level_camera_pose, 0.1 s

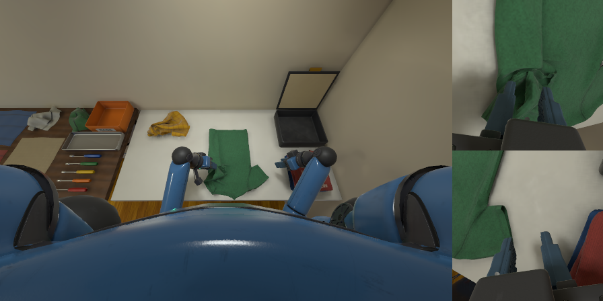R 271 690 283, -36 90 26, 83 18 53, 33. L -76 716 273, 40 90 16, 92 -39 -6, 31. Base. Head 0 63. Camera 796, 0 89 46, 100 0 0
R568673321464590526583518553033 L481679318540590516592461494031 B500500500 E500500

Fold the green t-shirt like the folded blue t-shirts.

L482680318543589515590458495031
